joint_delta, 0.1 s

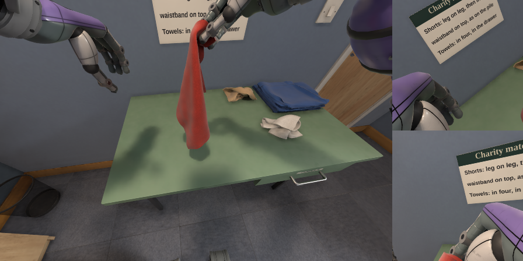R joints 106 53 -38 123 81 -72 81, 484 -74 1181, 5 75 -66, 100 1 9, 0, tips 13 37 125, 23 49 125, 4 50 126, -13 47 122. L joints 108 46 -42 128 67 -98 56, 481 116 1110, 15 -14 -98, -96 21 -18, 45, tips 15 -16 125, 21 -77 125, 4 -77 125, -12 -77 121. Torso joints 370. Base. Head -9 49. Camera 181 -12 1246, 65 -10 -75, -15 -99 0

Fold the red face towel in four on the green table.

R533483497482507471496500t504521492i497488496m501493497r500500500 L456539554482554546511499t500500500i500500500m500500500r500500500 B500500500
